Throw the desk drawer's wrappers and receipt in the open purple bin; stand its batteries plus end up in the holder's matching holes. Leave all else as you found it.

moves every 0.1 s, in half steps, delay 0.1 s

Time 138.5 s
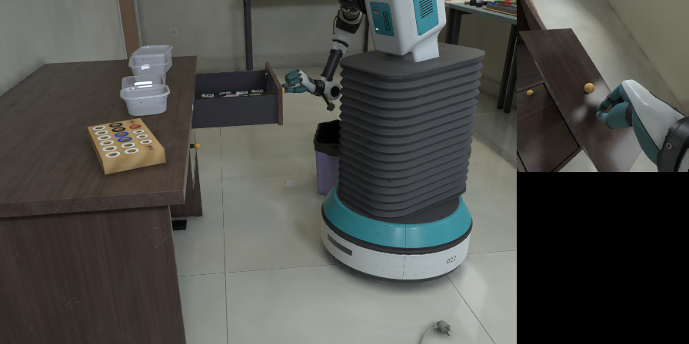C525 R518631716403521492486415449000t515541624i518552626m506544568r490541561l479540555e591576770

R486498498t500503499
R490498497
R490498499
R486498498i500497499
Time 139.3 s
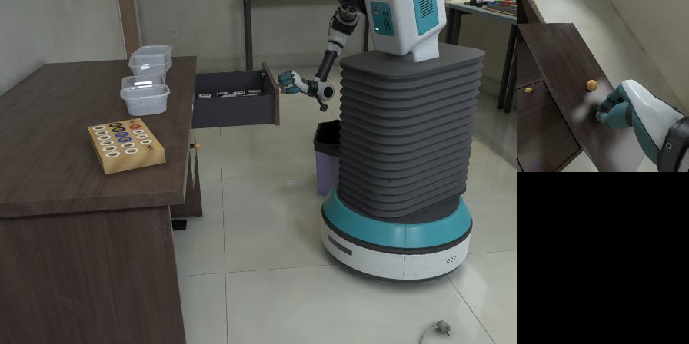C525 R510631715403521492486415448000t515541624i517552626m506544568r490542561l479540555e587577769

R455498496
R451496496
R445496495
R439498494
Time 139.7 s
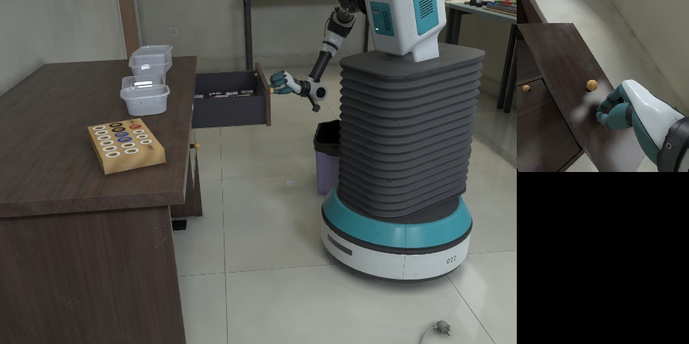C525 R503631714403521492486415448000t514540623i517551625m506544568r490542561l479540555e582579769

R435498495
R431498495
R431498495
R430498493
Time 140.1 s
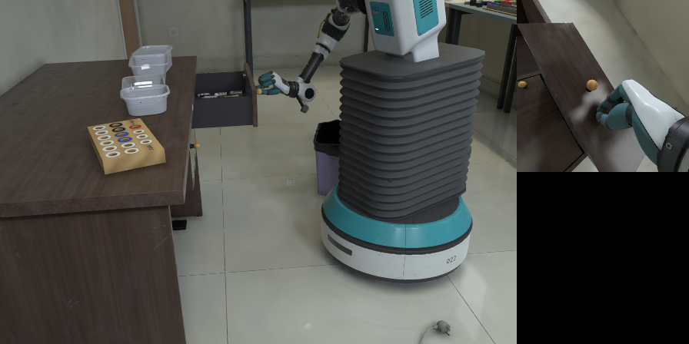C525 R489631713403521492486415448000t514540623i517551625m506544568r490542561l479540555e577583767

R430496493
R430496493
R428496493
R430496493
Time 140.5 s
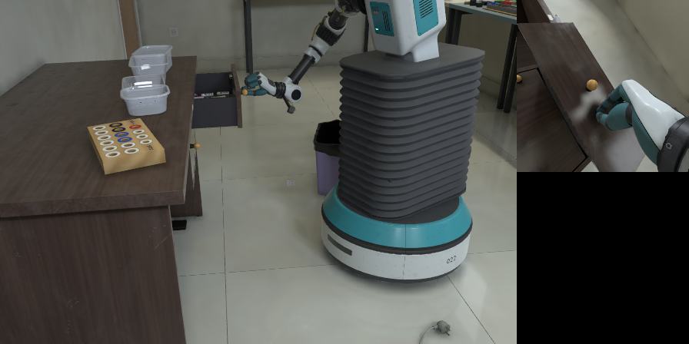C525 R477631712403521492486415448000t514540623i517551625m506544568r490542561l479540555e571587763

R430496493
R433496495i501499499
R433496495
R433498495
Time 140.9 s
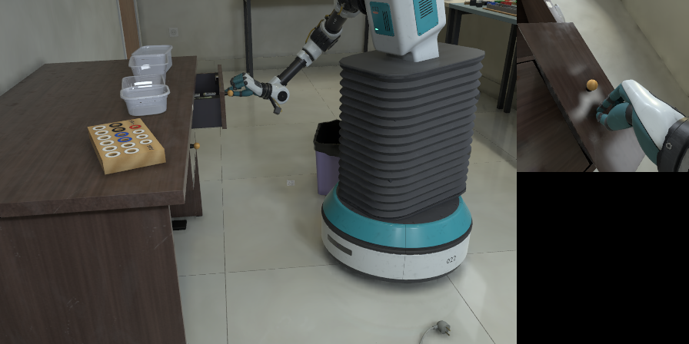C525 R463631711403521492486415448000t514540623i518551625m506544568r490542561l479540555e565592759

R434498493
R439498494i500498500
R443496494500500500500
R449496495
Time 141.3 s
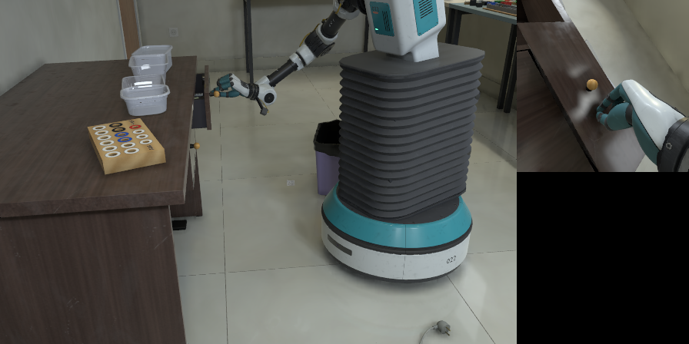C525 R451631710403521492486416448000t514540623i518552625m506544568r490542561l479540555e559596753

R455496496
R461496495
R465496497
R471496496
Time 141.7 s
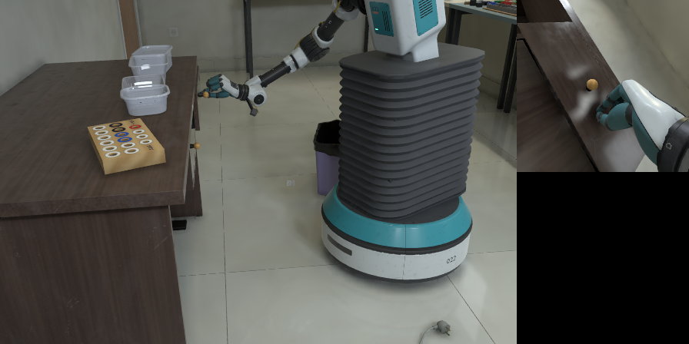C525 R441631709403521492486415448000t514540623i518551625m506544568r490542561l479540555e554599749

R477496497
R484496498t501503499
R488494500
R494496499
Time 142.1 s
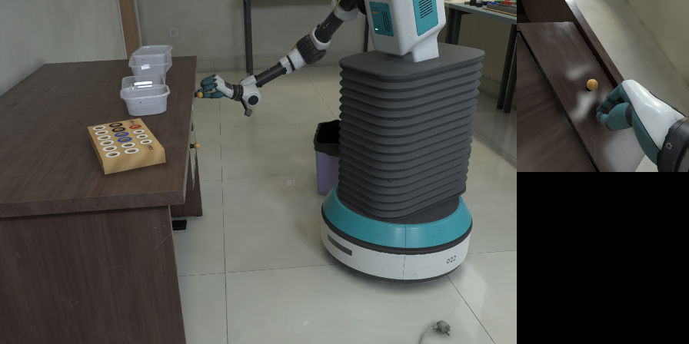C525 R438631709403521492486415449000t514540623i518550625m506544568r490542561l479540555e551599746

R494496499
Ri500501500
Rt500503499
R494498501
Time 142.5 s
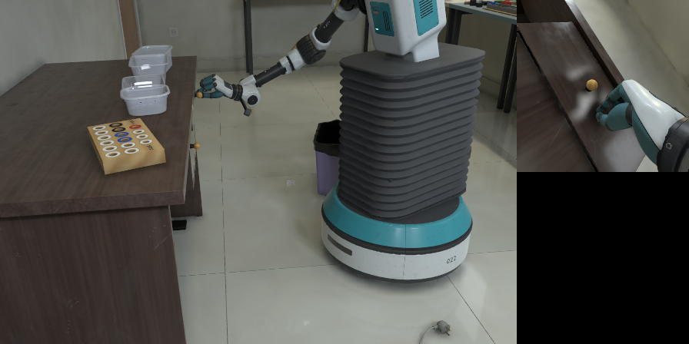C525 R438631709403521492486415449000t514539623i518550625m506544568r490542561l479540555e551599746

hold
hold
R498498500t500501499i500503501
R504498501t500493500i499511502m500499502r500500502l500500501
R512496500t500484500i499520502m500499505r500499505l500500502
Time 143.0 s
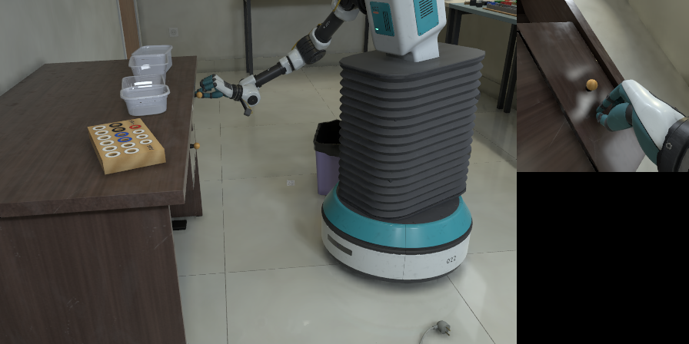C525 R438631709403521492486415449000t514538623i518552625m506544569r490542561l479540555e551599746

R526496500t501483500i499521501m500500505
R545492502t500489500i498518500r500499503l500500502
R555494505i497507499
R541494503t500500501i498500500m500500501
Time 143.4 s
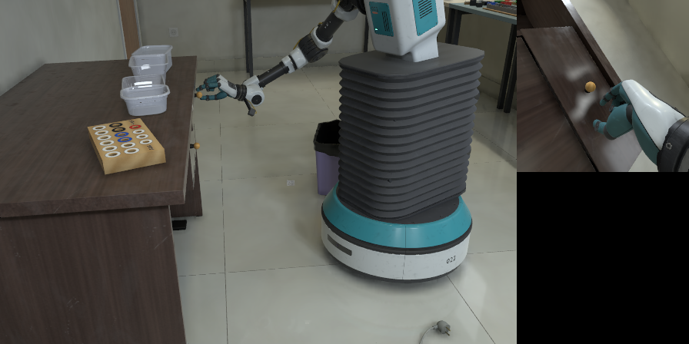C525 R446631709403521492486415448022t514522623i515574626m506544574r490540566l478540558e556597751

Ri499497500l500499501
R504496499i500497500
Rt501501500
Rl501500501
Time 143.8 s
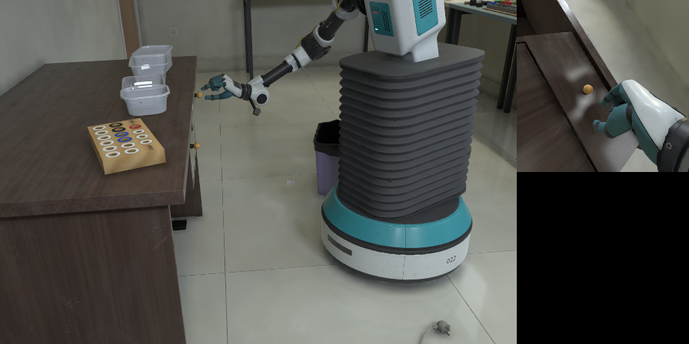C525 R447631710403521492486415448020t515523624i515571626m507543574r490540566l478539559e557597752

R502482500
R502460500t500501500
R512458498495506495500
R528486496487518480500
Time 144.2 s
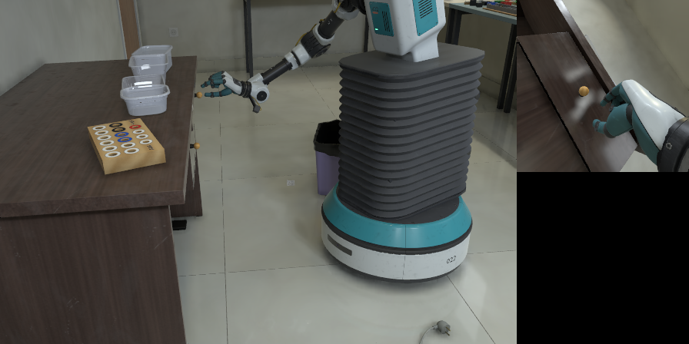C525 R448626710403523494483415451019t515524624i515571626m507543574r490540566l479539560e557593755

R546528496479530462500
R558562498475534451500
R566582499475534447500
R570590499474530443500
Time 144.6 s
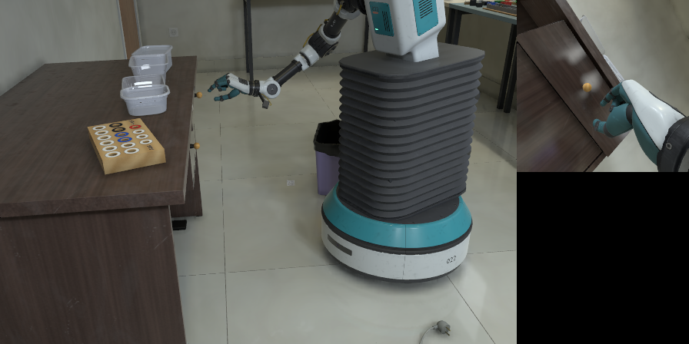C525 R457637710413550507451419469018t515524624i515571626m507543574r490540566l479539560e569597755

R572590498472526443500
R575588500472522443500
R579588500472520445500
R580586497473518447500
